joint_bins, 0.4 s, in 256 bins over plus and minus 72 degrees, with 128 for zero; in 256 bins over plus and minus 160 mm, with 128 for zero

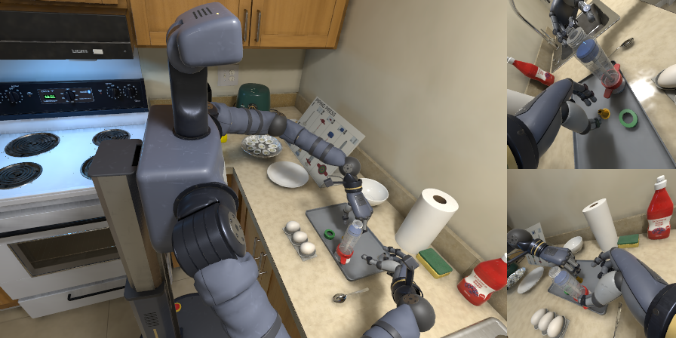R joints 30 43 -31 90 102 -49 15, 563 -140 1070, -19 86 -47, 98 22 0, 46, tips 15 5 125, 15 88 126, 6 44 74, -10 41 66, -21 39 60. L joints 72 25 -88 73 98 -49 -37, 592 29 987, 0 0 -100, -25 97 0, 31, tips 15 -24 124, 24 -70 125, 6 -70 125, -10 -40 66, -22 -39 60. Torso joints 830. Base. Camera 50 -524 1719, 21 77 -61, 98 -20 9

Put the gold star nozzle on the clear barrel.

128 128 128 128 128 128 128 121 128 128 128 128 128 128 128 128 128 128 128 128 128 128 128 123 126 128 123 127 131 125 85 128 128 128 128 128 128 128 128 128 128 128 128 128 128 128 128 128 128 128
